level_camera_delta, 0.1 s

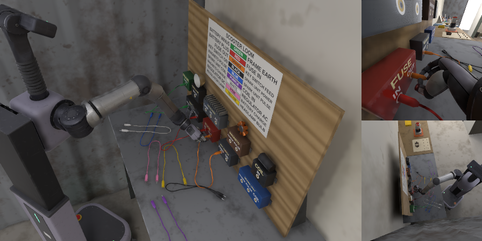R 125 994 1038, 69 68 22, 30 0 -95, 0, tips 12 30 90, 15 48 92, 5 38 53, -9 36 47. Base. Camera 1062, 0 65 76, 100 0 0

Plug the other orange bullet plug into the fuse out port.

R499500499500500500501t505514492i503484490m500501499r500501499 B500500500
